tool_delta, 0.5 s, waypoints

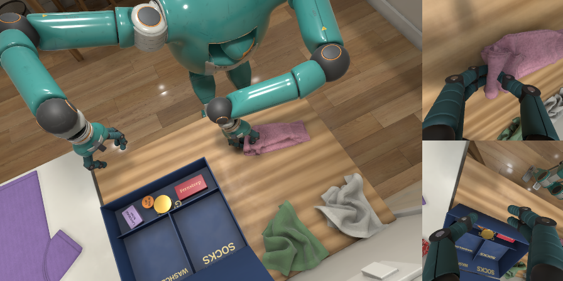R -349 663 244, 0 100 1, 57 -1 82, 52, tips 0 -35 145, 12 34 147, -12 34 147. L 46 829 334, 34 94 -2, 94 -35 -4, 11, tips 0 14 146, 12 -13 147, -12 -15 147. Base. Camera 852, -9 92 38, 100 9 0

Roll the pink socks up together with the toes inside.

R500500500t500500500i500500500m500500500 L501502500496500500489t500498499i500504499m500508500
